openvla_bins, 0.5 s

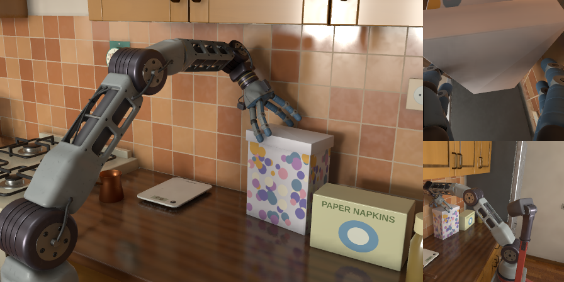R 196 -40 1356, 53 83 -15, 68 -31 66, 126, tips 18 -74 146, 18 74 147, -18 74 147, -18 -73 147. Base. Camera 599, 0 -96 -27

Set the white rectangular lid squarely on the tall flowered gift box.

83 122 90 118 140 101 255 128 128 128 128 128 128 128 128 128 128 128 128 128 128 128
